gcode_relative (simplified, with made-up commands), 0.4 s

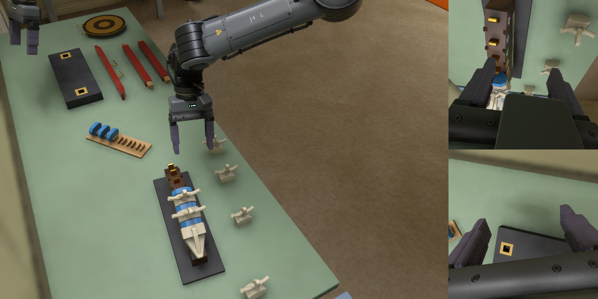R 302 -362 210, 41 0 -91, -16 -98 -7, 94. L 345 289 163, 31 23 -92, -73 68 -7, 72. Base. Camera 849 683 809, -59 -36 -72, -52 85 0

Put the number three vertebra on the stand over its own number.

T2 G91 G1 X-87.6 Y-16.3 Z-17.0 A0.6 B2.0 C-3.5 S71.8
